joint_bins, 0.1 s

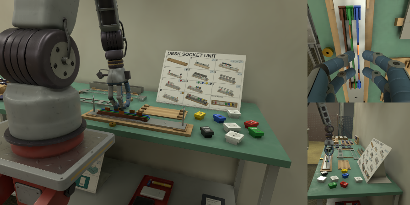R joints -1 20 141 -23 20 23, 638 -25 65, 2 -13 -99, 100 1 2, 12, tips 18 -14 147, 18 14 146, -18 14 147, -18 -14 146. Torso joints 392. Base. Camera -65 -368 322, 91 27 -30, 30 -95 4

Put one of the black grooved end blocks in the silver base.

128 128 128 128 128 128 24 128 128 128 128 128 128 128 128 128 128 128 128 128 128 128 128
